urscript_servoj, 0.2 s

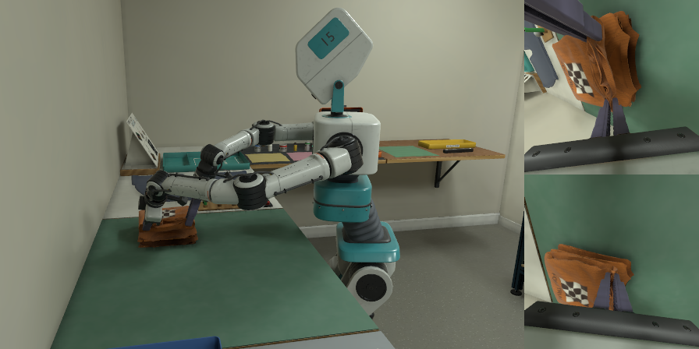R joints 91 -17 -100 50 -104 79 48, 566 121 874, 35 -6 -93, -35 92 -19, 8. L joints 73 35 -73 59 100 -53 -145, 697 178 872, 41 -53 -74, -22 73 -64, 6. Torso joints 327. Base. Camera 131 1521 1416, 12 -96 -25, -99 -13 1
servoj([1.5807, -0.3032, -1.7399, 0.8759, -1.8190, 1.3728, 0.8401]) # right
rq_move(240) # right
servoj([1.2678, 0.6172, -1.2733, 1.0223, 1.7386, -0.9286, -2.5372]) # left
rq_move(242) # left
set_torso([0.327])
set_base([0.000, 0.000, 0.0000])

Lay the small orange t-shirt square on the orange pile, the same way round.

servoj([1.5632, -0.3128, -1.7497, 0.8608, -1.8264, 1.3582, 0.8411]) # right
rq_move(241) # right
servoj([1.2561, 0.6166, -1.2767, 1.0173, 1.7242, -0.9167, -2.5359]) # left
rq_move(247) # left
